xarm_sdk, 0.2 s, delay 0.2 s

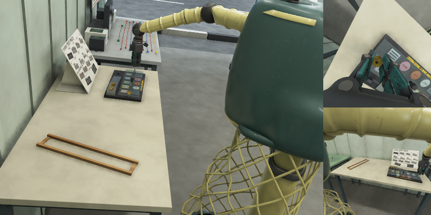R 923 -498 95, -1 0 -100, -75 67 0, 23. Base. Camera -5 1194 835, 33 -81 -48, -89 -44 13
arm.set_servo_cartesian([923.4, -497.8, 95.1, 179.8, -0.4, -131.7])
arm.set_gripper_position(177)
base.move(0.0, 0.0, 0.0)

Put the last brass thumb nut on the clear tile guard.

arm.set_servo_cartesian([925.5, -500.8, 86.3, 180.1, -0.4, -131.7])
arm.set_gripper_position(95)
